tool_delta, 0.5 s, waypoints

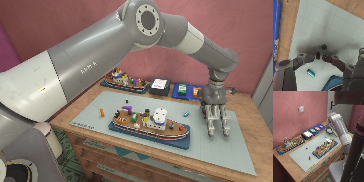R 318 480 507, 0 100 0, -3 0 -100, 22, tips 0 -24 158, 30 125 157, 0 21 160, -30 124 157. Base. Camera 505, -3 53 85, 100 5 0

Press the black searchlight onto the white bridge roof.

R500500507500500500485t500506499i500500500m500491500r500500500
